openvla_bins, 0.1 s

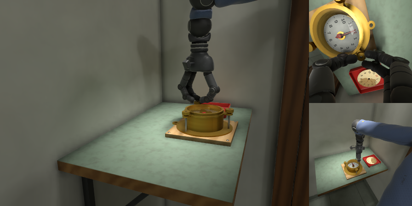R 160 -4 837, 3 97 24, -68 -15 72, 13, tips 0 -19 158, 15 19 160, -15 14 161. Base. Camera 279, -3 -97 -23

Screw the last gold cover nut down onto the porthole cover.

128 128 128 128 128 128 30 128 127 128 128 129 128 128 129 128 128 128 128
